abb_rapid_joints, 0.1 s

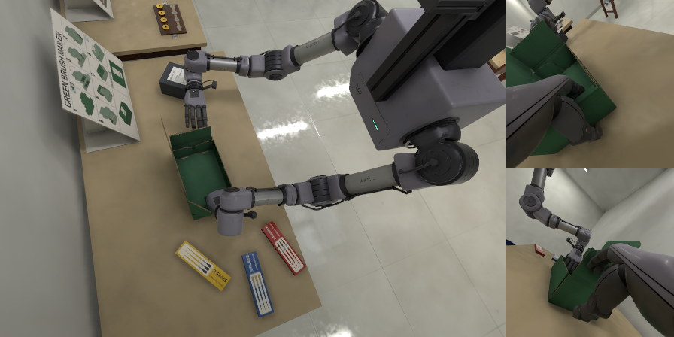R joints 28 21 63 103 -95 -88, 527 -197 873, 6 73 -68, 5 68 73, 76, tips 15 2 124, 25 93 125, 5 92 125, -15 92 122, -37 91 108. L joints 22 -10 85 25 -101 -76, 502 109 799, -1 5 -100, -8 100 5, 38, tips 16 -20 124, 23 -73 125, 5 -74 125, -13 -73 121, -34 -74 109. Torso joints 454. Base. Camera 598 332 1718, -24 -35 -91, -96 23 17
T_ROB_R: MoveAbsJ [28.3,20.7,62.6,102.5,-95.1,-88.4], vmax, fine, tool0;
T_ROB_R: g_MoveTo 75.6;
T_ROB_R: Set_thumb [14.8,1.8,124.1];
T_ROB_R: Set_index [24.7,93.0,125.1];
T_ROB_R: Set_middle [5.0,91.8,125.1];
T_ROB_R: Set_ring [-14.8,91.6,121.8];
T_ROB_R: Set_little [-37.4,91.3,108.2];
T_ROB_L: MoveAbsJ [21.8,-10.1,84.7,24.7,-100.8,-76.0], vmax, fine, tool0;
T_ROB_L: g_MoveTo 38.4;
T_ROB_L: Set_thumb [15.6,-19.9,124.2];
T_ROB_L: Set_index [22.8,-72.5,125.5];
T_ROB_L: Set_middle [5.0,-74.1,125.3];
T_ROB_L: Set_ring [-13.1,-73.3,121.5];
T_ROB_L: Set_little [-33.7,-74.0,108.9];
Set_torso [453.9];
Set_base [0.0,0.0,0.0];

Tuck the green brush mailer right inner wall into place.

T_ROB_R: MoveAbsJ [34.1,17.3,55.8,98.6,-101.0,-90.0], vmax, fine, tool0;
T_ROB_R: g_MoveTo 79.8;
T_ROB_R: Set_thumb [14.8,0.3,124.1];
T_ROB_R: Set_index [24.7,95.2,125.0];
T_ROB_R: Set_middle [5.0,93.0,125.1];
T_ROB_R: Set_ring [-14.8,93.1,121.8];
T_ROB_R: Set_little [-37.4,92.3,108.2];
T_ROB_L: MoveAbsJ [21.5,-10.2,84.2,24.0,-100.2,-76.4], vmax, fine, tool0;
T_ROB_L: g_MoveTo 41.3;
T_ROB_L: Set_thumb [15.5,-20.0,124.2];
T_ROB_L: Set_index [22.8,-76.0,125.9];
T_ROB_L: Set_middle [5.0,-75.5,126.2];
T_ROB_L: Set_ring [-13.1,-73.2,120.9];
T_ROB_L: Set_little [-33.5,-73.5,108.9];
Set_base [0.1,0.0,0.0];
